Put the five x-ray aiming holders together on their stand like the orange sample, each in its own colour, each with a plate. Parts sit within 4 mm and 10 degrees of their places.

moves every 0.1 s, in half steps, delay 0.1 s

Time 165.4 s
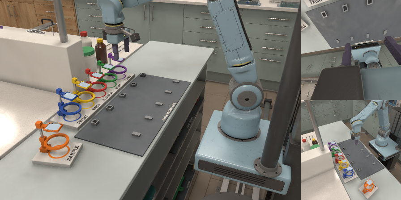C531 R470600488500600500538500592072e550534480

hold
hold
hold
hold
hold
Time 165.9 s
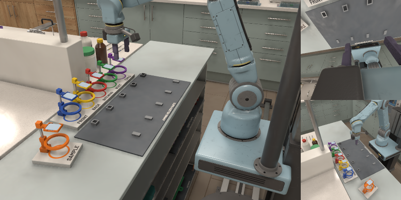C531 R470600488500600500538500592072e550534480

done
